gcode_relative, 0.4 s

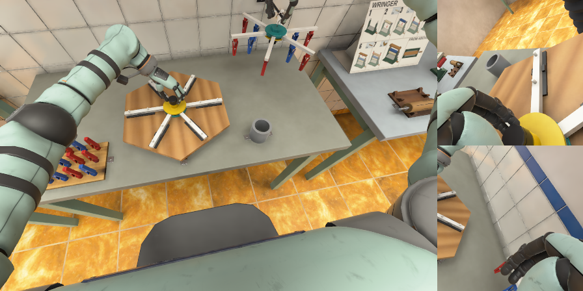R 581 -266 351, 0 1 -100, 82 57 0, 26, tips 13 20 105, 18 59 105, 3 59 105. L 561 54 124, 0 1 -100, 34 94 1, 29, tips 14 -19 104, 19 -60 105, 3 -61 105. Base. Camera 108 -16 588, 46 -10 -88, -19 -98 2

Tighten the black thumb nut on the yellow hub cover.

T1 G91 G1 X-0.1 Y0.8 Z0.3 A0.0 B0.0 C0.0 S25.9
T2 G91 G1 X-1.4 Y-1.3 Z0.4 A0.3 B-0.4 C44.0 S35.4
T2 M100 (thumb) 0.0 1.3 0.0
T2 M100 (index) 0.1 -2.3 0.0
T2 M100 (middle) 0.0 -1.0 0.0
